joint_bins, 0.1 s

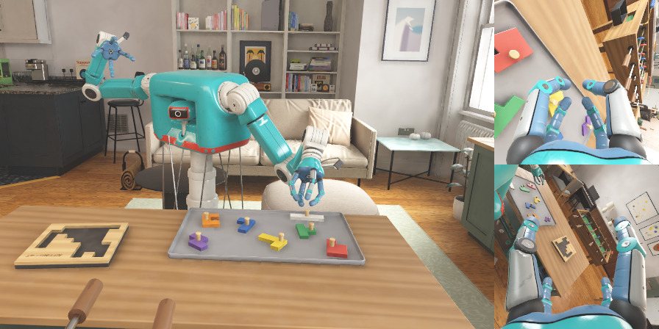R joints 51 70 16 138 116 -64 101, 311 -158 516, 33 90 -30, 94 -32 9, 126, tips 0 -73 123, 72 0 123, 0 72 123, -72 0 123. L joints -18 26 71 117 -126 83 7, 225 720 151, 67 36 -65, 33 65 69, 29, tips 0 21 123, 21 0 123, 0 -21 123, -21 0 123. Torso joints 414. Base. Camera 1056 1313 533, -69 -68 -27, -70 71 2

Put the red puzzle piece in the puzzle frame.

128 128 128 128 128 128 128 255 128 128 128 128 128 128 128 128 128 128 128 128 131 133 128 116 121 136 141 59 128 128 128 128 128 128 128 128 128 128 128 128 128 128 128 128
